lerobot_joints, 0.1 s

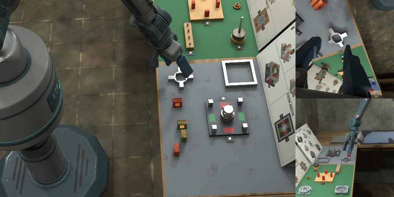R joints 1 34 118 39 21 -84, 555 48 83, 20 22 -96, -73 68 0, 63. Torso joints 216. Base. Camera 520 -824 1184, -3 55 -83, 100 0 -4
{"j1.pos": 0.7, "j2.pos": 34.3, "j3.pos": 117.7, "j4.pos": 38.9, "j5.pos": 20.5, "j6.pos": -83.5, "grip.pos": 70, "t1.pos": 215.6, "forward.pos": 0.0, "left.pos": 0.0, "turn_left.pos": 0.0}

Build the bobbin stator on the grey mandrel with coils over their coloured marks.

{"j1.pos": -0.1, "j2.pos": 35.6, "j3.pos": 116.7, "j4.pos": 42.0, "j5.pos": 20.2, "j6.pos": -86.2, "grip.pos": 70, "t1.pos": 215.7, "forward.pos": 0.2, "left.pos": 0.0, "turn_left.pos": 0.0}
